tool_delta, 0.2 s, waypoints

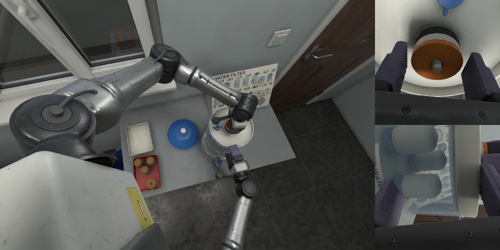R 208 763 158, -24 17 96, -4 -98 17, 94. L 210 695 274, 0 100 0, -5 0 100, 68. Base. Head 60 69. Camera 1819, 0 93 36, 100 0 0

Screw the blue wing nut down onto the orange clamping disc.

R501496499502499500500 L499500499500500501500 B500500500 E499500
